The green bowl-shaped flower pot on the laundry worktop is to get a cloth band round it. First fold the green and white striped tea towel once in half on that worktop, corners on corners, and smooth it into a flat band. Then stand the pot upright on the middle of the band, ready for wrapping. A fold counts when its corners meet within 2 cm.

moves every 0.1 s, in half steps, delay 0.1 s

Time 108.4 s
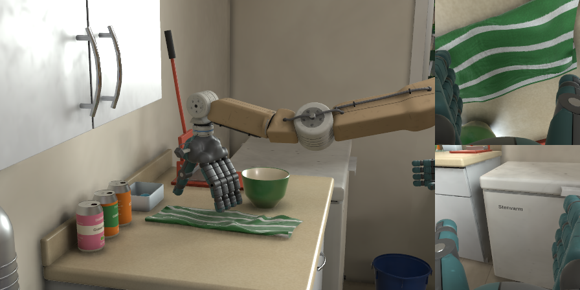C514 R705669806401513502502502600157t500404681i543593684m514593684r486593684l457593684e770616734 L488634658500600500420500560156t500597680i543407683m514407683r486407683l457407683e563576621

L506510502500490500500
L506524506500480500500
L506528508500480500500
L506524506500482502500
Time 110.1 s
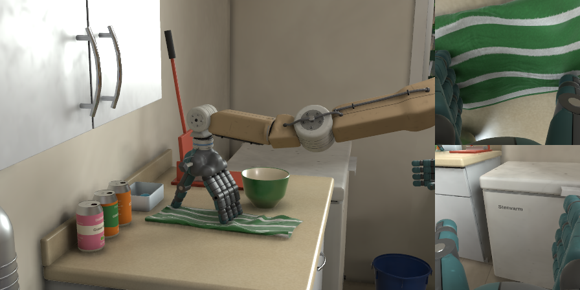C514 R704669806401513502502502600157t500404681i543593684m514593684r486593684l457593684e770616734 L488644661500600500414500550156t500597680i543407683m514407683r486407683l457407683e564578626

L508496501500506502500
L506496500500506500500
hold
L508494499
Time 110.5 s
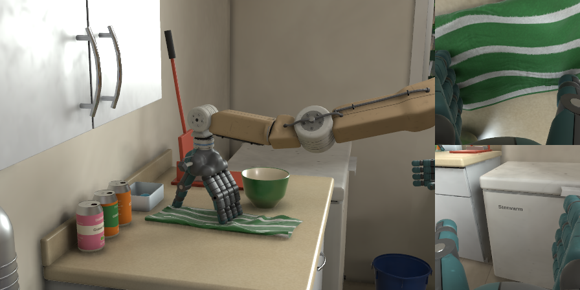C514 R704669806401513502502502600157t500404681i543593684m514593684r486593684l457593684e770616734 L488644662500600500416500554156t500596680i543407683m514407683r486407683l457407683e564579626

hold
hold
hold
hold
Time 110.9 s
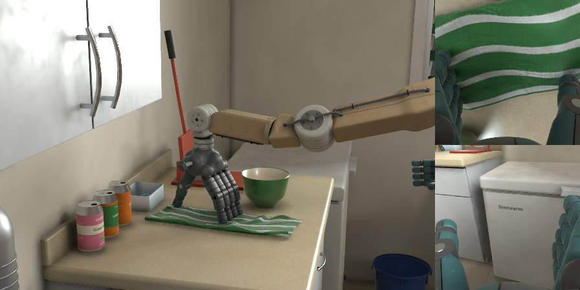C514 R704669806401513502502502600157t500404681i543593684m514593684r486593684l457593684e770616734 L488644662500600500416500554156t500596680i543407683m514407683r486407683l457407683e564579627

L506476498
L508456497
L512438497
L518436495
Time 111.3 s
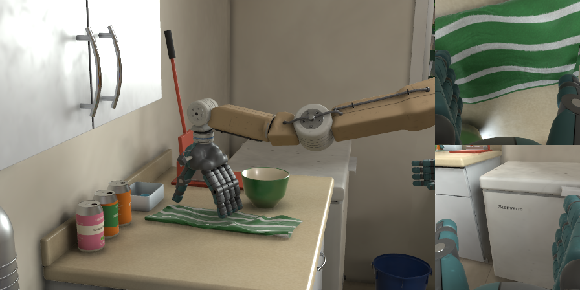C514 R704669806401513502502502600157t500404681i543593684m514593684r486593684l457593684e770616734 L489638662500600500416500554156t500596680i543407683m514407683r486407683l457407683e564578625

L514454493
hold
hold
hold
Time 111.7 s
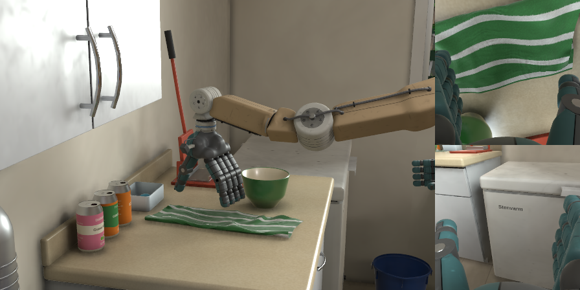C514 R705669806401513502502502600157t500404681i543593684m514593684r486593684l457593684e770616734 L490631661500600500416500554156t500596680i543407683m514407683r486407683l457407683e563577622

hold
hold
L522480501499514508500
L538466504497528516500
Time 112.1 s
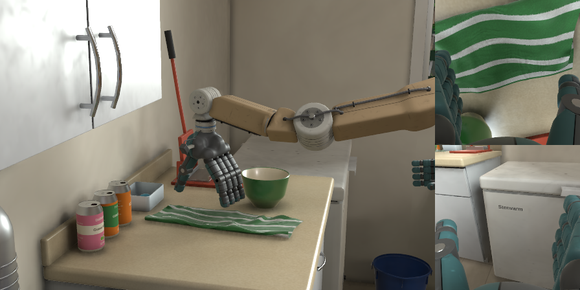C514 R704669806401513502502502600157t500404681i543593684m514593684r486593684l457593684e770616734 L490631662499600500416500555156t500596680i543407683m514407683r486407683l457407683e563577622

L548460503497536518500
L552456505497540518500
L555452507497544522500
L557450508495546522500
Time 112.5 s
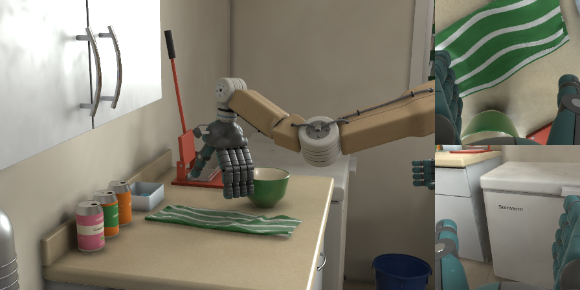C514 R705669806401513502502502600157t500404681i543593684m514593684r486593684l457593684e770616734 L500623663484599499436490576156t500596680i543407683m514407683r486407683l457407683e564583607

L557452508495544520500
L555456509497544520500
L555466511497544522500
L557476514495546522500
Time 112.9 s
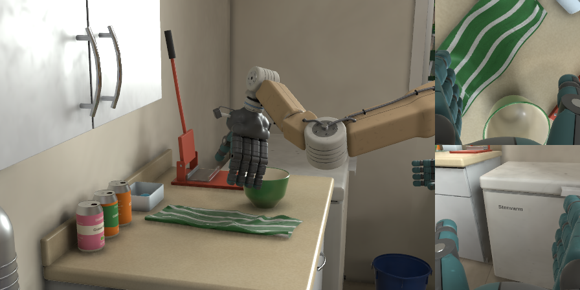C514 R704669806401513502502502600157t500404681i543593684m514593684r486593684l457593684e769616734 L512613666464593505471484594156t500596680i543407683m514407683r486407683l457407683e566580590

L557484518495546520500
L557488520495544520500
L559490520497544522500
L559490520497544522500
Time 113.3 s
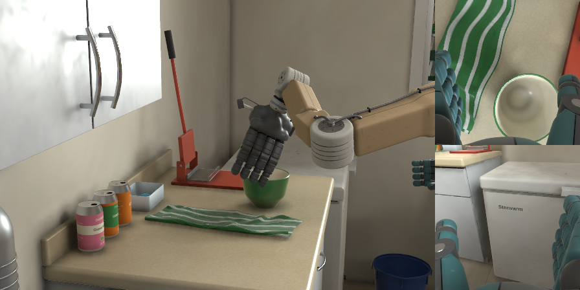C514 R704669806401513502502502600157t500404681i543593684m514593684r486593684l457593684e769616734 L523611671453587514503486599156t500596680i543407683m514407683r486407683l457407683e567578584

L559490518495546522500
L557490518495544522500
L555490519497544522500
L555490519497544522500
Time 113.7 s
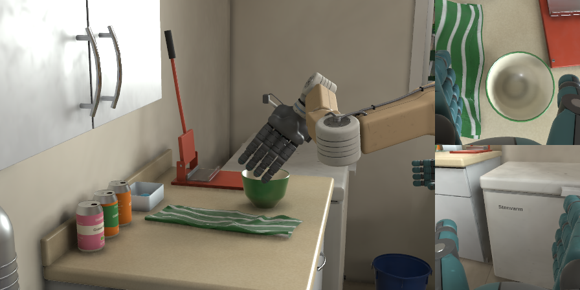C514 R705669806401513502502502600157t500404681i543593684m514593684r486593684l457593684e769616734 L535609676445579528538493592156t500596680i543407683m514407683r486407683l457407683e569575576

L547490513497538518500
L526492506499520508500
L508496499
hold
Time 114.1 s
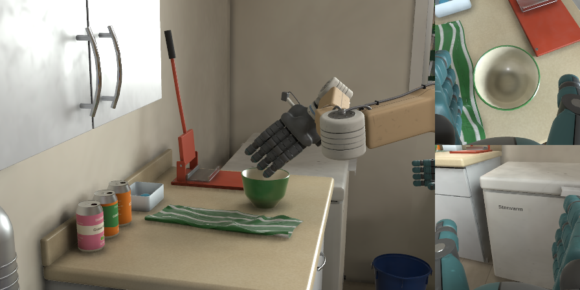C514 R705669806401513502502502600157t500404681i543593684m514593684r486593684l457593684e769616734 L543608679444573539557500582156t500596680i543407683m514407683r486407683l457407683e570571571

L500496496500500500500
hold
hold
hold
hold
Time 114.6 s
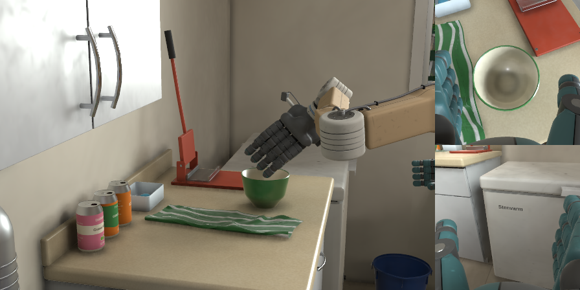C514 R704669806401513502502502600157t500404681i543593684m514593684r486593684l457593684e769616734 L543608679444573539557500582156t500596680i543407683m514407683r486407683l457407683e570571572

L498496494
L495496492
L495496492
hold
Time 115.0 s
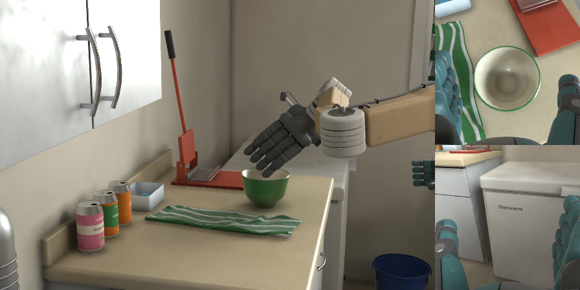C514 R704669806401513502502502600157t500404681i543593684m514593684r486593684l457593684e769616734 L542608679444573539557500582156t500596680i543407683m514407683r486407683l457407683e570569571

hold
L502496496
Lt500503499i500497499m500497499r500497499l500497499
Lt500512493i500488494m500488494r500488494l500488494
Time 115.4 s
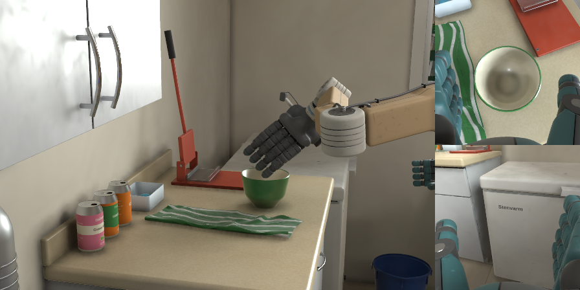C514 R705669806401513502502502600157t500404681i543593684m514593684r486593684l457593684e769616734 L542608679444573539557500582156t500596680i543407683m514407683r486407683l457407683e570569571

Lt500519487i500482490m500482490r500482490l500482490
Lt500518487i500476485m500476485r500476485l500476485
Lt500516487i500482487m500482487r500482487l500482487
Lt500514488
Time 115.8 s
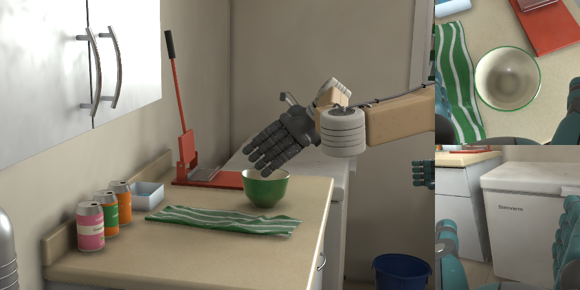C514 R705669806401513502502502600157t500404681i543593684m514593684r486593684l457593684e769616734 L542608679444573539557500582156t500612670i543386672m514386672r486386672l457386672e570569571

Lt500510492
hold
L500498496t500498502i500502501m500502501r500502501l500502501
L494520500t500490508i500508505m500508505r500508505l500508505
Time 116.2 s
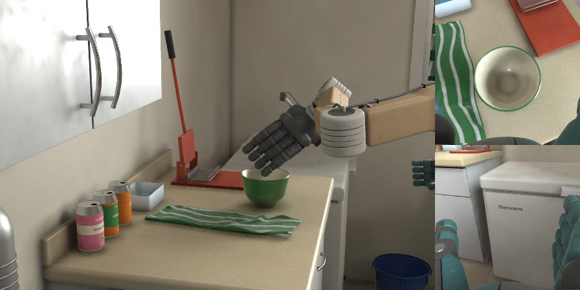C514 R705669806401513502502502600157t500404681i543593684m514593684r486593684l457593684e769616734 L542609679444573539557500582156t500622662i543380666m514380666r486380666l457380666e570569571

L486546505t500489509i500513508m500513508r500513508l500513508
L483562509502502500500t500487510i500512508m500512508r500512508l500512508
L483564509t500494504i500509506m500509506r500509506l500509506
L485558509t500494504i500506504m500506504r500506504l500506504
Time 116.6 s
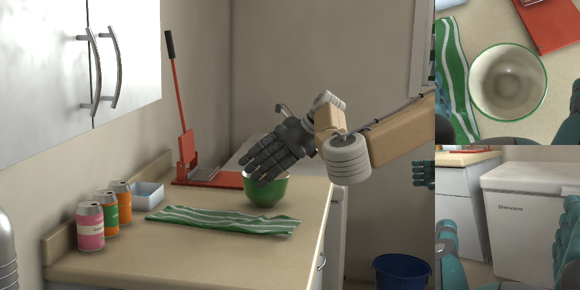C514 R704669806401513502502502600157t500404681i543593684m514593684r486593684l457593684e769616734 L538619681445573539558500581156t500612670i543392674m514392674r486392674l457392674e573585573

L487548509t500498501i500501500m500501500r500501500l500501500
L490536507t500501500i500501501m500501501r500501501l500501501
L492526505i500499500m500499500r500499500l500499500
L494514502t500497502i500502501m500502501r500502501l500502501
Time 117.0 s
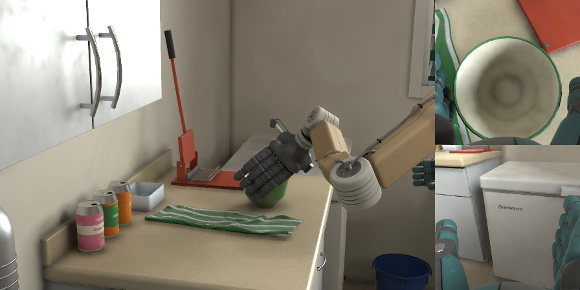C514 R705669806401513502502502600157t500404681i543593684m514593684r486593684l457593684e769616734 L535630683445573540558500581156t500610672i543395676m514395676r486395676l457395676e580601576

Li500501501m500501501r500501501l500501501
Lt500494503i500502501m500502501r500502501l500502501
Lt500499500i500500501m500500501r500500501l500500501
Lt500499501i500501500m500501500r500501500l500501500
L502496498t500497502i500502501m500502501r500502501l500502501
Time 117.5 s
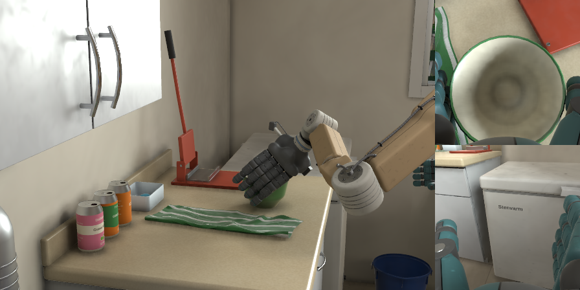C514 R705669806401513502502502600157t500404681i543593684m514593684r486593684l457593684e769616734 L535632684445573540558500581156t500606674i543397678m514397678r486397678l457397678e582604577

Lt500495503
L502496500t500501500i500499500m500499500r500499500l500499500
Lt500502499
hold
L502496498
hold
Lt500496503i500506504m500506504r500506504l500506504
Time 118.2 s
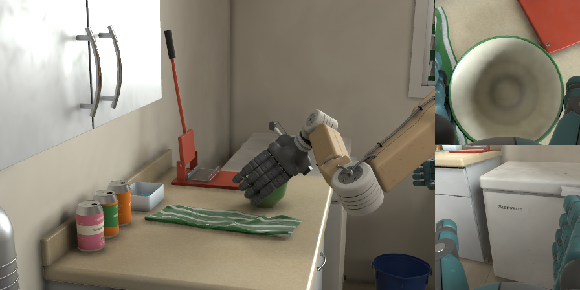C514 R705669806401513502502502600157t500404681i543593684m514593684r486593684l457593684e769616734 L535631684445573540558500581156t500607674i543396677m514396677r486396677l457396677e582605578

Lt500495503i500507504m500507504r500507504l500507504
Lt500495503i500507504m500507504r500507504l500507504
Lt500493504i500507503m500507503r500507503l500507503
Li500506502m500506502r500506502l500506502
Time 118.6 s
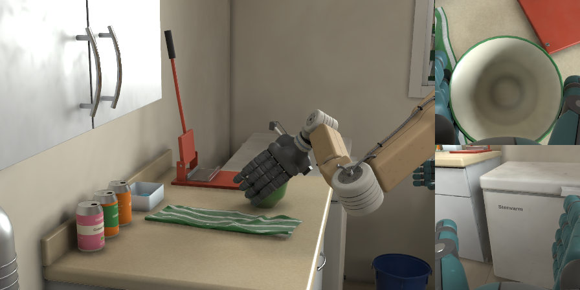C514 R705669806401513502502502600157t500404681i543593684m514593684r486593684l457593684e769616734 L535631684445573540558500581156t500603676i543403682m514403682r486403682l457403682e582605578

Lt500501500i500506502m500506502r500501501l500506502
Li500503501m500499499r500499499l500503501
Lt500501499i500507501l500507501
hold
Li500507501l500507501
Li500507501l500507501
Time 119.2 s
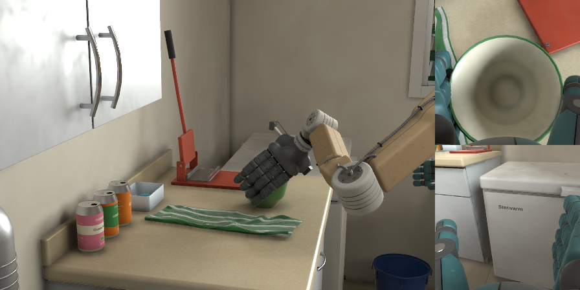C514 R705669806401513502502502600157t500404681i543593684m514593684r486593684l457593684e769616734 L535631684445573540558500581156t500604676i543408683m514408683r486408683l457408683e582605578

Li500507501l500507501
Li500507501l500507501
Li500507501l500507501
Lt500501500i500507501l500507501
hold
Lt500499500i500503501m500503501r500503501l500503501
Lt500493504i500505502m500504502r500505502l500505502
Lt500488505i500507502m500506502r500507502l500507502
Lt500486506i500507502m500506502r500507502l500507502
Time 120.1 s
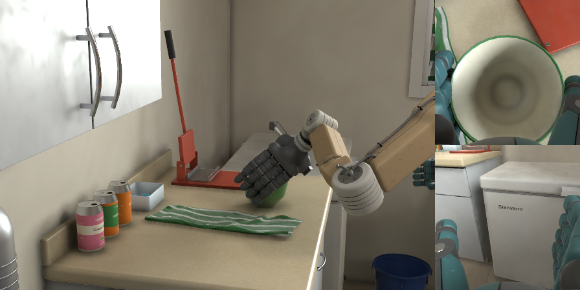C514 R705669806401513502502502600157t500404681i543593684m514593684r486593684l457593684e769616734 L535631684445573540558500581156t500603677i543411683m514411683r486411683l457411683e582605578

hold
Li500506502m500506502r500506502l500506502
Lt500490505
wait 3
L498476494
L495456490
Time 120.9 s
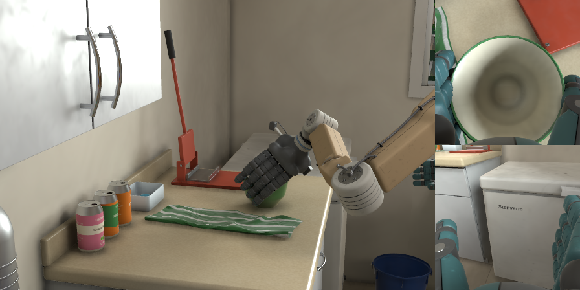C514 R705669806401513502502502600157t500404681i543593684m514593684r486593684l457593684e769616734 L535631684445573540558500581156t500600678i543413684m514413684r486413684l457413684e582605578

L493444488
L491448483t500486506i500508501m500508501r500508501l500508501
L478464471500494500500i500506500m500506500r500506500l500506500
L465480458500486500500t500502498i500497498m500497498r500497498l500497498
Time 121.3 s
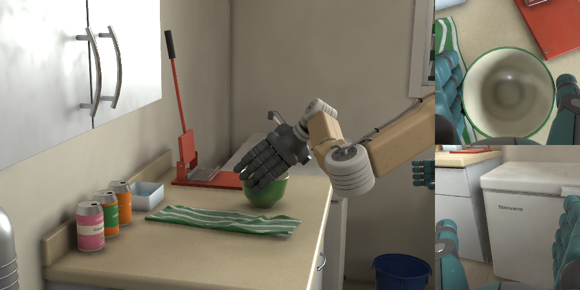C514 R705669806401513502502502600157t500404681i543593684m514593684r486593684l457593684e769616734 L533622682444573540558500582147t500591682i543418685m514418685r486418685l457418685e575590574

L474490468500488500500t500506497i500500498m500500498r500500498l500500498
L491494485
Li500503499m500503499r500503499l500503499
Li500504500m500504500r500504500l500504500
